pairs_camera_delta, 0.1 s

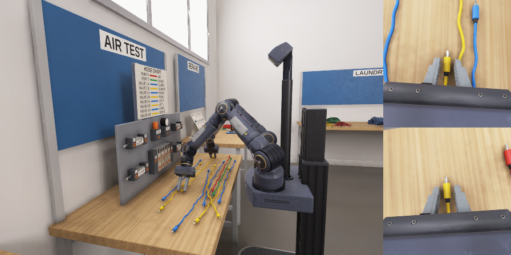R 178 239 1866, 22 73 65, 94 2 -33, 26. L -52 332 1222, -17 89 -42, -94 -2 33, 26. Base. Camera 511, -3 -99 -14

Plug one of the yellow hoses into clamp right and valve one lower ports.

R: position x=+0 y=+0 z=+1 rotation rx=+0.0 ry=-0.1 rz=+0.0 grip=-26 | L: position x=+0 y=+2 z=+0 rotation rx=+0.0 ry=+0.1 rz=-0.2 grip=-26 | base forward=+0 left=+0 turn_left=+0.0
